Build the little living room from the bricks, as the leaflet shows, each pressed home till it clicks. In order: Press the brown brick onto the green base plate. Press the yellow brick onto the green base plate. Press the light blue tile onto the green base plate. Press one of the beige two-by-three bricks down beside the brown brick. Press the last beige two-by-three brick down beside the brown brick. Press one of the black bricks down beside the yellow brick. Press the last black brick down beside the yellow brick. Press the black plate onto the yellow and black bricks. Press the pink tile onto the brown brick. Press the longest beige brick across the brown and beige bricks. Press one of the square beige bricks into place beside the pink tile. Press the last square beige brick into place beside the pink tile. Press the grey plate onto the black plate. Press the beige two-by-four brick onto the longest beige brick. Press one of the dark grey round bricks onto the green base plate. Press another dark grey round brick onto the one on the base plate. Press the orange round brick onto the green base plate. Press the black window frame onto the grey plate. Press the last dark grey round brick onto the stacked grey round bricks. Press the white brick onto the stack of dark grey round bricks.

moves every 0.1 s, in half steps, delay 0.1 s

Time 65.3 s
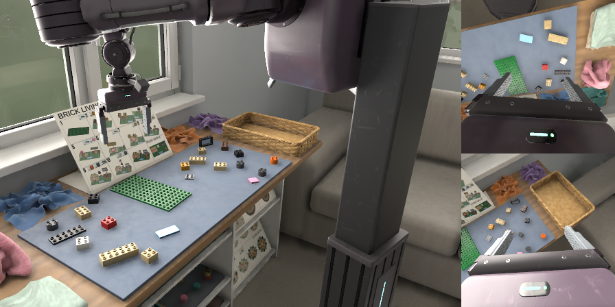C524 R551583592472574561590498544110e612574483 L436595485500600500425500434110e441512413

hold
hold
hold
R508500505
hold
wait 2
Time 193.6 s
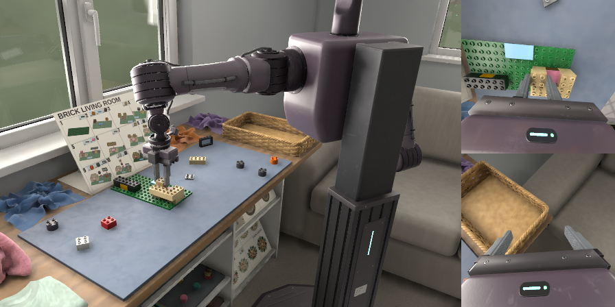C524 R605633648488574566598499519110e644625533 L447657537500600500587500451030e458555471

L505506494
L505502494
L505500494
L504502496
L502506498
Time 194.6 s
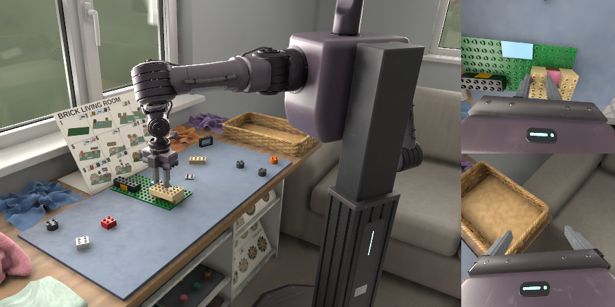C524 R606634648488574566598499519110e644625534 L448659536500600500587500451030e458555471

L502506498500500500514
L502498498500500500508
L502496498
hold
hold
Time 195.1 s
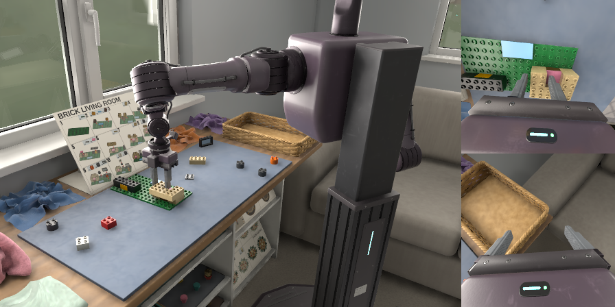C524 R605633648488574566598499519110e644625533 L448659535500600500587500451044e458556471

hold
hold
hold
L502492500
L502484500
L506472505500498500500
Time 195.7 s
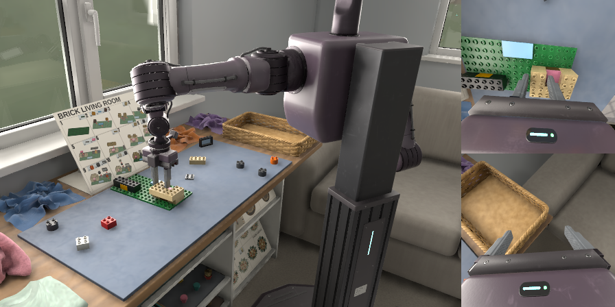C524 R605633648488574566598499519110e644625533 L448657536500600500587500451038e458555470

L511462511500494500510
L521464532500486500500
L535474554500478500500
L545494573500470500500
L554512585500464500500e471494594
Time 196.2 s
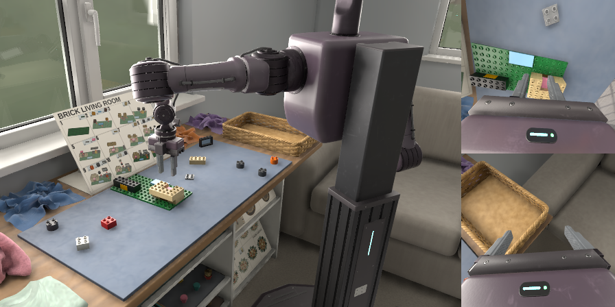C524 R605633648488574566598499519110e644625533 L454651547500600500594500466045e455555479

L556526588500462500500e476496606
L552532583500464500500e486504607
L546532567500470500500e494510588
L534524549502478500500
L519514528502488500500
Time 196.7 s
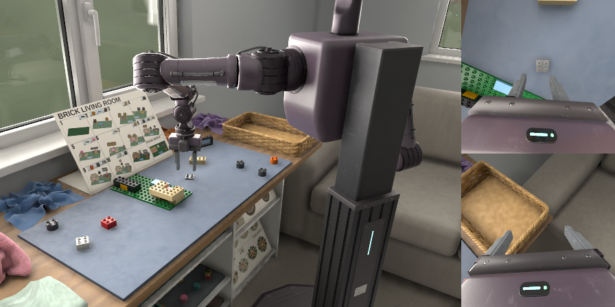C524 R605634649488574566598499519110e644624533 L467659567500600500600500496048e452556503

L511504513502494500500
hold
hold
hold
L502510500
L502520502500498502500
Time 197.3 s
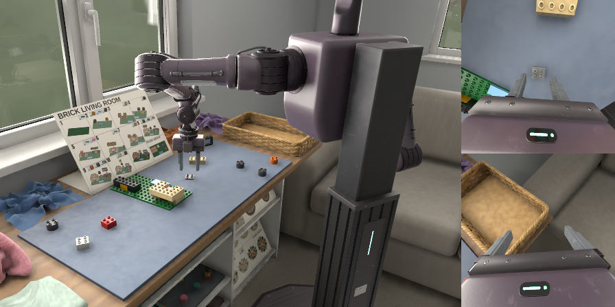C524 R605633648488574566598499519110e644624533 L468660569500600500600500498048e452557505

L502528500
L504530500500498500460
L502524498500500500460
L502512498500500500460
L502504500
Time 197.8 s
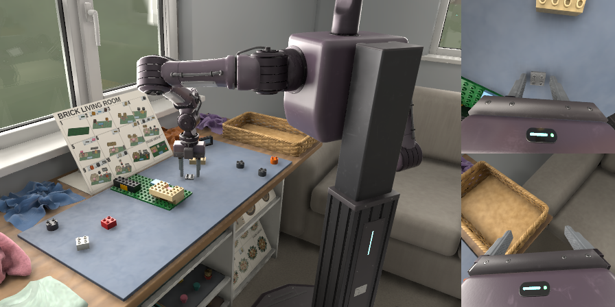C524 R605634648488574566598499519110e644624533 L468667569500600500600500499048e452559508

L502500500500500500460
L502498498500500500469
hold
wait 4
L494492497500498500500
L485482493500492500500
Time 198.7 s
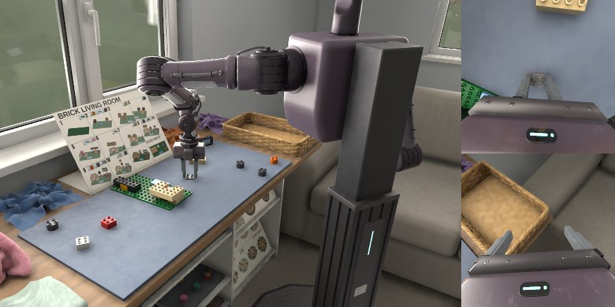C524 R605634648488574566598499519110e644624533 L468667569500600500600500500031e452559508

L462464480500478502500
L439452468500462502500
L414446458500448500500
L396450452500440500500
L390462448500438500500
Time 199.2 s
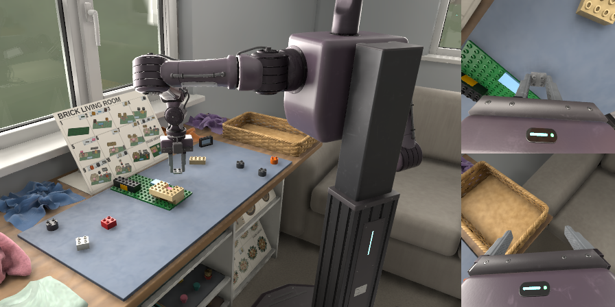C524 R605633648488574566598499519110e644624533 L451656562500600500595500533031e452556493

L390476448500436500500
L394488450500438500500
L402498453500442502500
L419506462500452502500e497498506
L441512470500464502500e497498512
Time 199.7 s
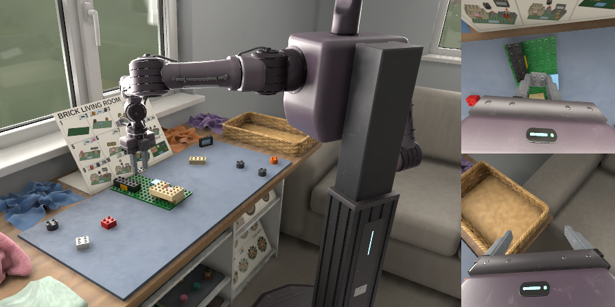C524 R605633648488574566598499519110e644624533 L422653548500600500561500579031e453555488

L465512485500480502500
L485514493500490502500
L496510496
hold
hold
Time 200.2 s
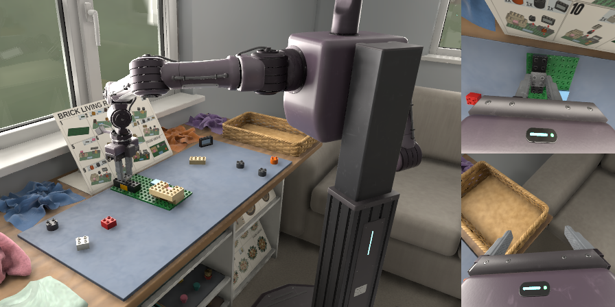C524 R605634648488574566598499519110e644624533 L415656545500600500549500587031e453556489

hold
L502498500
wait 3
L504504498
L506508499500500498500
L504508498
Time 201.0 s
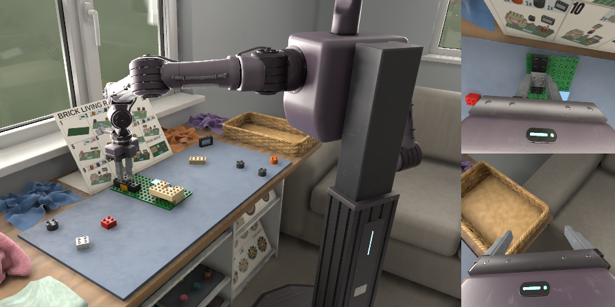C524 R605633648488574566598499519110e644624533 L415657545500600500549500587031e453556490

L502506500
L502504498
L502500496
L504500496
L506500499
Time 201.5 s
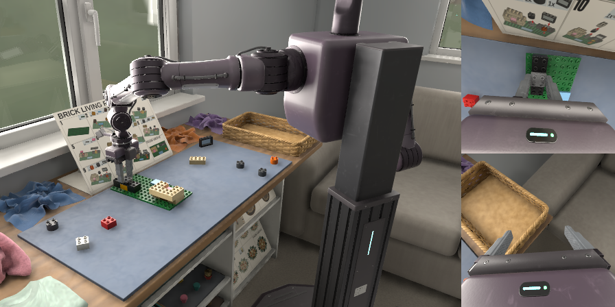C524 R605634648488574566598499519110e644624533 L415658545501600500549500587031e453556490

L506500503
L503500506
L500498504
L496500500
L498500498
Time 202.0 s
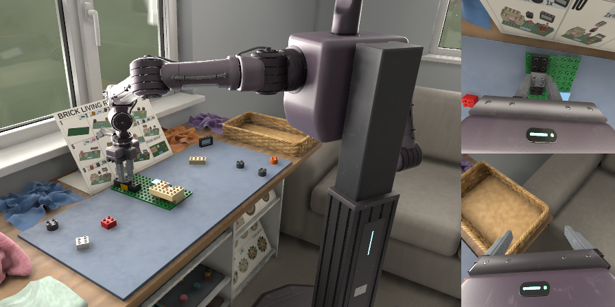C524 R605634648488574566598499519110e644624533 L415659546501600500549500587031e453556491

L504504496
L504512496
L504518496
L504516496
hold
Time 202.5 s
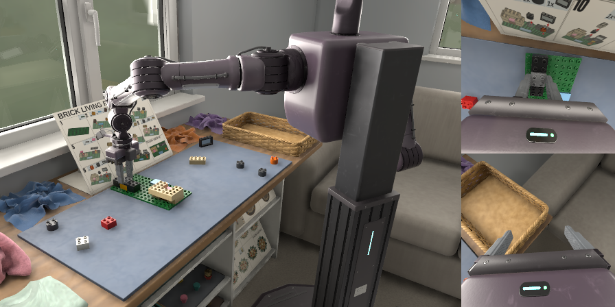C524 R606633648488574566598499519110e644624533 L415659546500600501549499587031e453557491

hold
L504506496498500500515
L502498498498500500508
L502496498
hold
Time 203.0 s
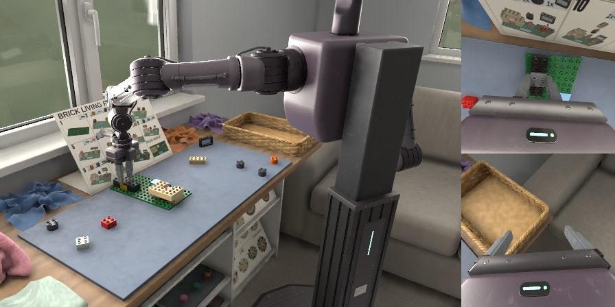C524 R605634648488574566598499519110e644624533 L415659546500600500550500587031e453557491

hold
hold
hold
hold
L502492500
L504486500
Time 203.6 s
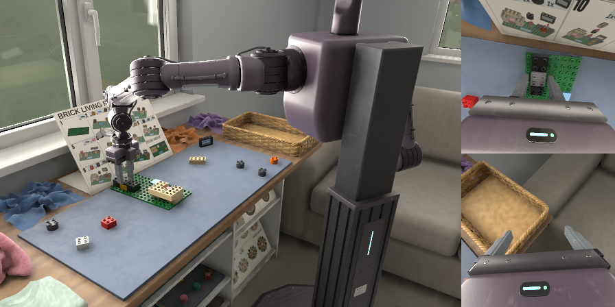C524 R605633648488574566598499519110e644624533 L415659546500600500549500587039e453557491

L508474503
L515464509500496500510
L533466529500492500500
L554474549500488500500
L574486567500482500500
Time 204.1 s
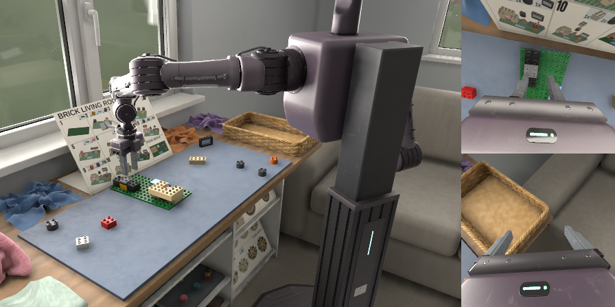C524 R605633648488574566598499519110e644624533 L422652552500600500545500590047e453555491

L587494580500478500500e493498550
L592498585500476500500
L592496587500476500500
L592498585500478500500
L592500587500478500500
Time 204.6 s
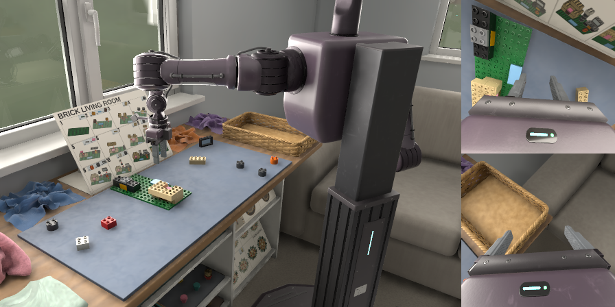C524 R605633648488574566598499519110e644625533 L446651575500600500524500597049e452556507

L594506585500476500500
L590512585500476500500e521510592
L581522576500480500500
L570528565500482500500
L552528545502488500500
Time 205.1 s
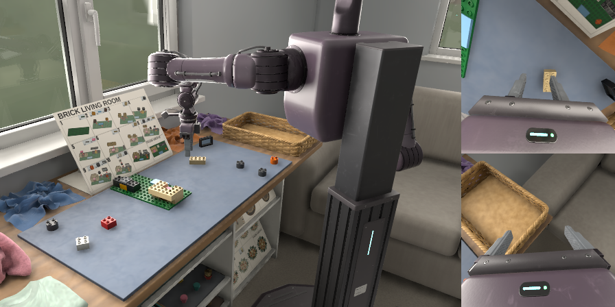C524 R605634648488574566598499519110e644624533 L469656597500600499504501600049e458560530

L532520527502492500500
L513512509
L504504502
L502502500
hold
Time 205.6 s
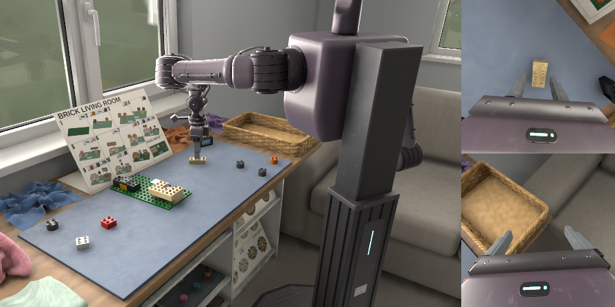C524 R605633648488574566598499519110e644624533 L473659601500600500500500600049e460563534

L500498498
hold
hold
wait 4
L500508498
L500516498
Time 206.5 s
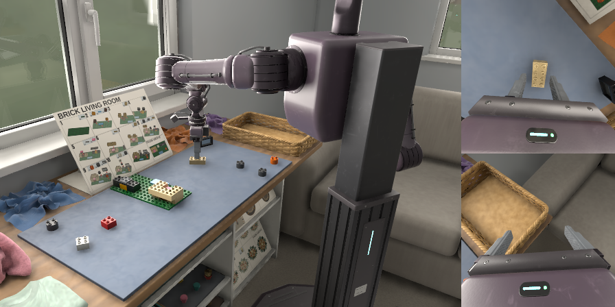C524 R605634648488574566598499519110e644624533 L473660601500600500500500600049e460563534

L502524498
L502524498500500500460
L502518500500500500460
L502510500500500500460
L502504498
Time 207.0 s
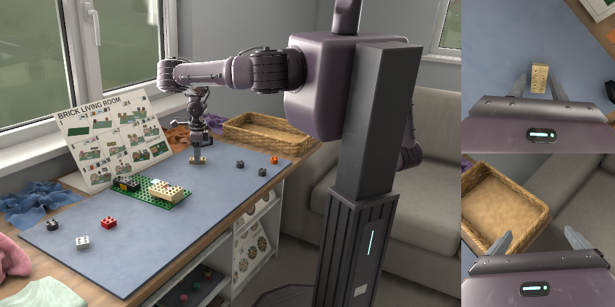C524 R605634648488574566598499519110e644624533 L473665602500600500500500600044e461566535

L500500496500500500463
hold
hold
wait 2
L501490494
L498478482500504500500
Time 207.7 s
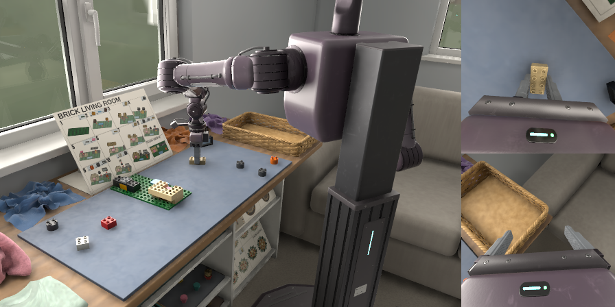C524 R605634648488574566598499519110e644624533 L473666601500600500500500600030e461565535

L488460457502508500500
L478444430502514500500
L473434405500518500500
L468436387498522500500
L465444380498524500500
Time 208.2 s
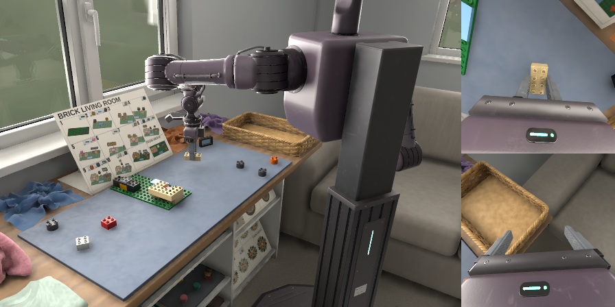C524 R605634648488574566598499519110e644624533 L468652584500600501512499599030e453558512

L465456380500524500500
L467472380500522500500
L467488378498522500500
L465500378498524500500
L467508382498524500500
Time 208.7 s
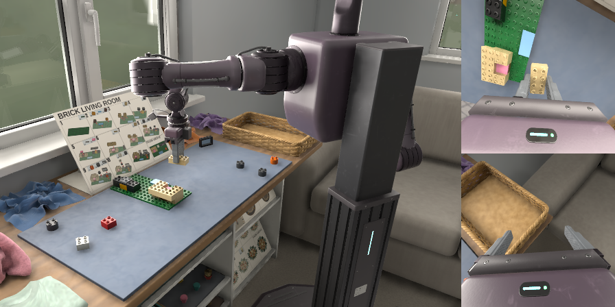C524 R605633648488574566598499519110e644624533 L458644551500600501534499594030e456555477

L470518395500520500500
L474526409500518500500e539500429
L484526434500512500500e529504452
Re502498502 L490520461500508502500e517504473
L496510482
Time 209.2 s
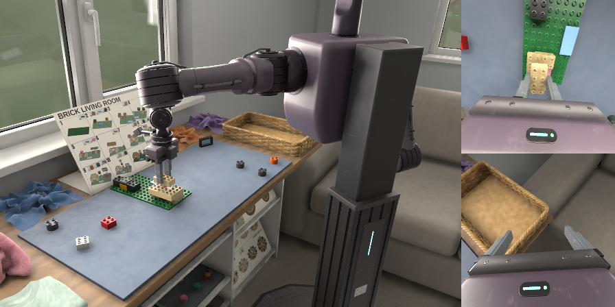C524 R605633648488574566598499519110e643625534 L451651526500600500549500587030e465555459

L498504496
L502502496
hold
hold
hold
hold
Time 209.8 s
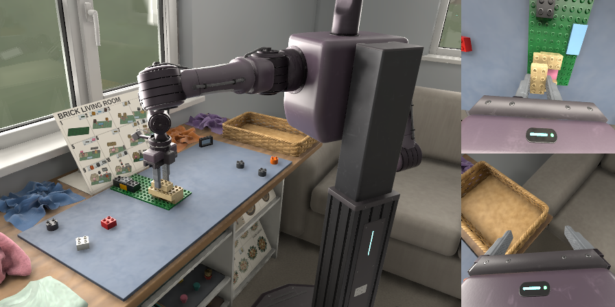C524 R605633648488574566598499519110e644625533 L450652525500600500550500587030e465554459

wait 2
L504504502500500498500
L504508502
L502508502
L502506500
L504502498
L506502497500502500500
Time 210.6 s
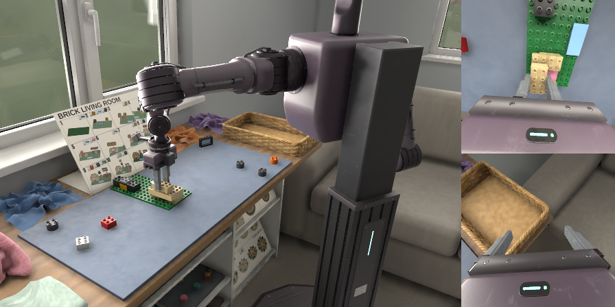C524 R605633648488574566598499519110e644625533 L450654526500600500550500587030e464554460

L504502500
L502502502
L500502502
L496502500
L496502498
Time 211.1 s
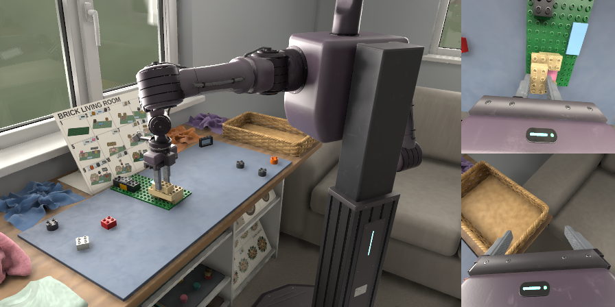C524 R605633648488574566598499519110e644625533 L450654526500600500551500586030e464554460

L501502494
L503504494
L504506496
L504516498
L504526498
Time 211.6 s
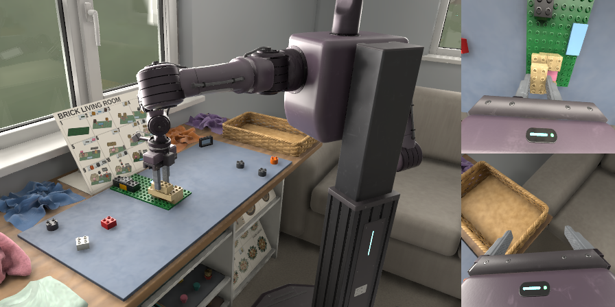C524 R605633648488574566598499519110e644624533 L450654526500600500551500586030e464554460

L504528496
hold
hold
L504508496
L504496498498498496500
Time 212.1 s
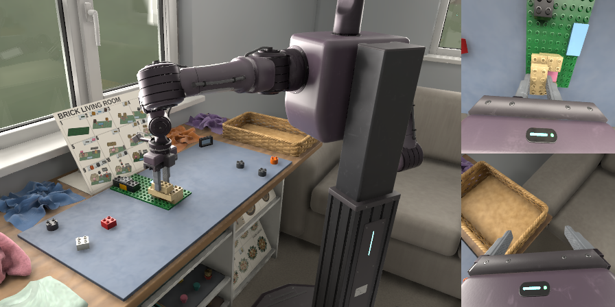C524 R606634648487574566598499519110e644625534 L450655526500600500551500586030e464554460

L504494496
L502494496
L502498496
L504502498
L504504502
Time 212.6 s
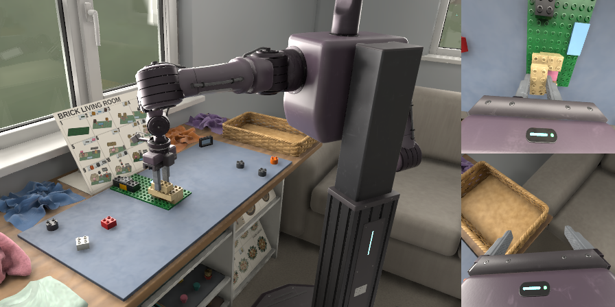C524 R605633648488574566598499519110e644625533 L450654525502600500550500587030e464554461

L504502504
L500502502
L496500500
L497500494
L503500490
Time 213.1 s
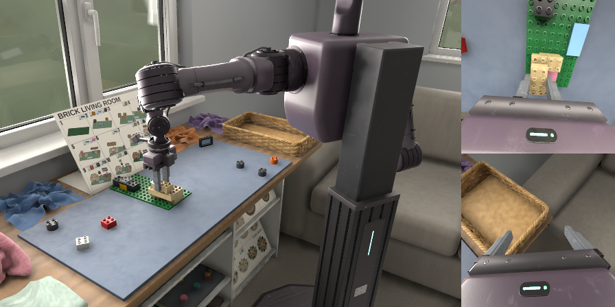C524 R605634648488574566598499519110e644625534 L449654526501600500550500587030e464554461

L509500493
L512500497
L506502501
L500504502
L498510502
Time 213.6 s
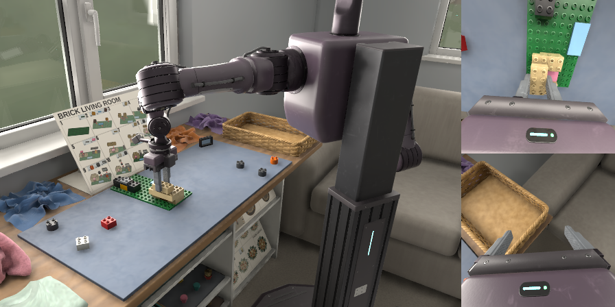C524 R605633648488574566598499519110e644625533 L450655525501600500550500587030e464554461

L498514502
L498514502
hold
hold
hold
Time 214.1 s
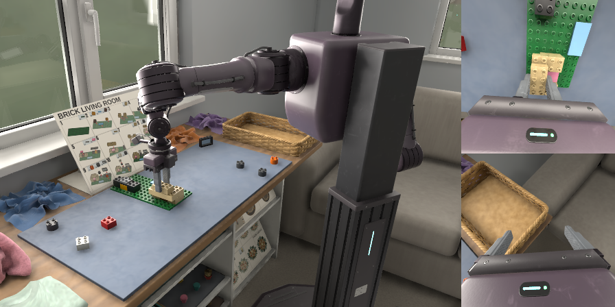C524 R606634648488574566598499519110e644625534 L450655525502600499550500587030e463554461

L500504500500500502515
L502500498500500502508
L502498498502500500500
hold
hold
L502494500
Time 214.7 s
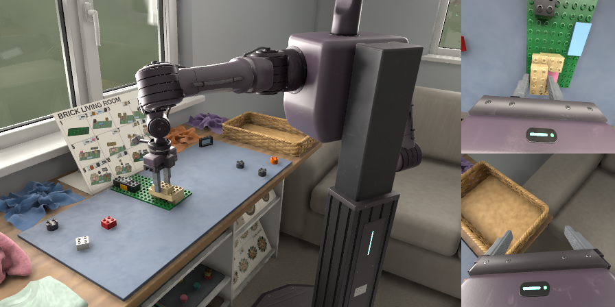C524 R605633648488574566598499519110e644625533 L450655525502600500550499587038e464554460

L502480500
L502468500
L504470498
L504480496
L502488498
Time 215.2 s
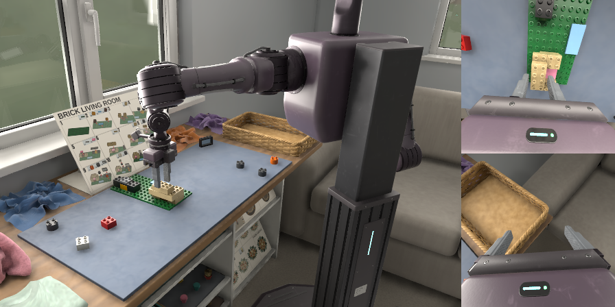C524 R605633648488574566598499519110e644625533 L451650525501600500550499587038e465554458

hold
hold
L502500498500500500473
hold
hold
hold
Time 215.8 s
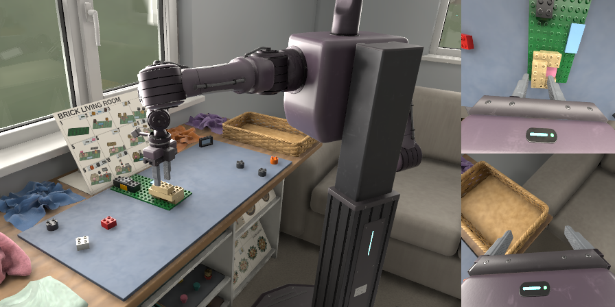C524 R605633648488574566598499519110e644625533 L451649525502600500550499587035e465554458

hold
L502498500
hold
L502502500
L502506498
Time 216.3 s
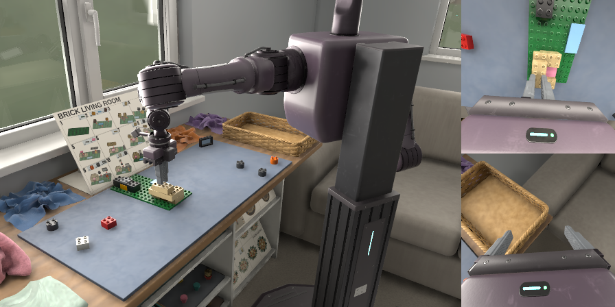C524 R605633648488574566598499519110e644625533 L451649525502600500550499587011e465554458

L502512498
L502516498
L502518500
L502524500
L502524500
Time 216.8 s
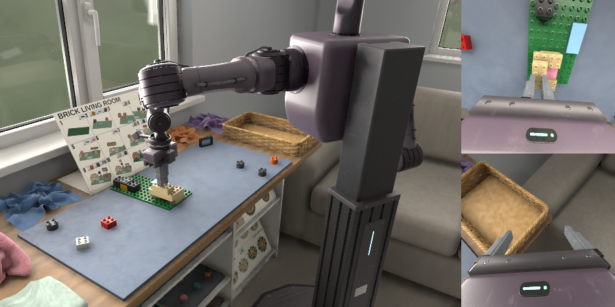C524 R606633648487574566598500519110e644624534 L451651525501600500550500587011e465553459

hold
L502512500
L502500500
L502498500
hold
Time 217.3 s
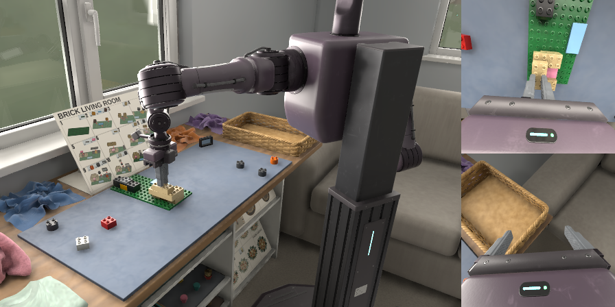C524 R605634648488574566598499519110e644625534 L450651525501600500550499587011e465554459

hold
L504492498
L506486503500502500500
L510476519500504502500
L519470536500508502537
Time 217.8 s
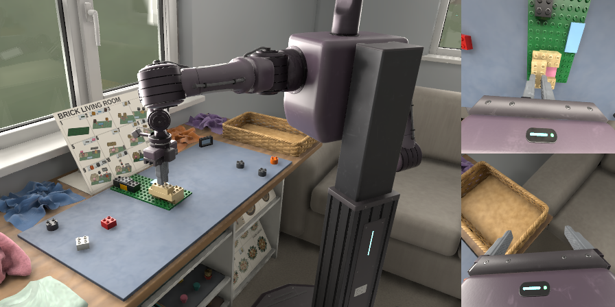C524 R605633648488574566598499519110e644625533 L451648526501600500551500586011e465554459

L532474563500516500500
L546484587500522500500
L559492600500524502500
L568496605500524502500e459502611
Re502500502 L579498604500526500500e468498622
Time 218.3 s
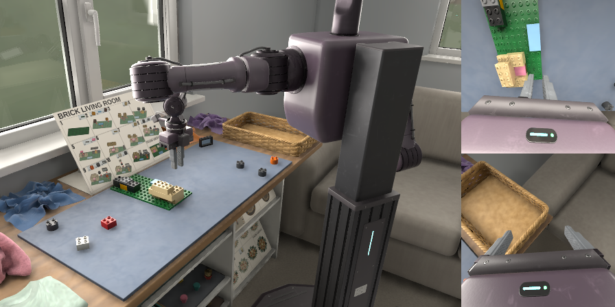C524 R605633648488574566598499519110e644624533 L464644550500600500567500574032e455555481

L585500600502526500500e478496625
L589502597502526500500
L596510593500526500500e503496637
L602524588500526500500e519498642
L605536582500526500500e532510634
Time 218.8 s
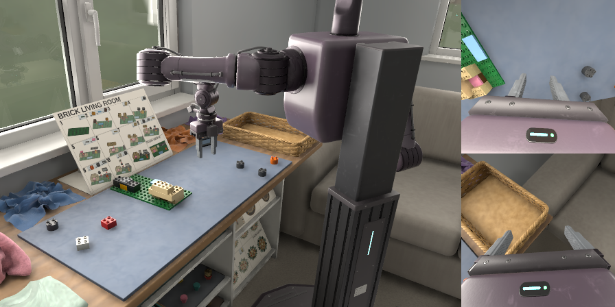C524 R605633648488574566598499519110e644624533 L489648577500600499583500555048e454554518

L606544574502526500500e545524625
L602544566502524500500
L586536548500520500500
L565526534502514498500
L539516518502508498500
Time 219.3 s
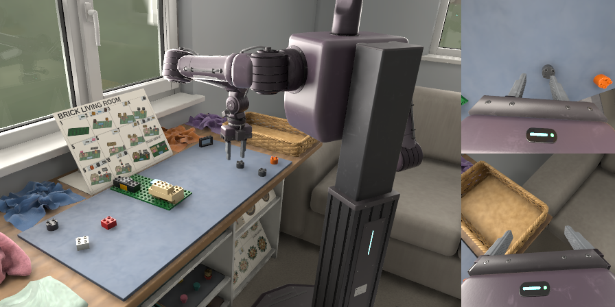C524 R606634649488574566598499519110e644624533 L514658593500600499593500538048e466561545

L518506506
L506502501
hold
hold
hold
L498506500
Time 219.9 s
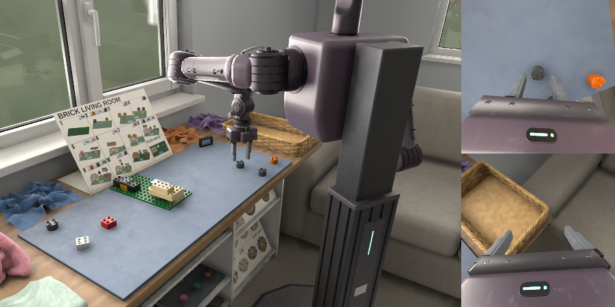C524 R606634648488574566598499519110e644624533 L516659594500600500593500536048e468562547

L498516502
L498522502
L498524500500498502460
L500520498500498502460
L502510498502500500460
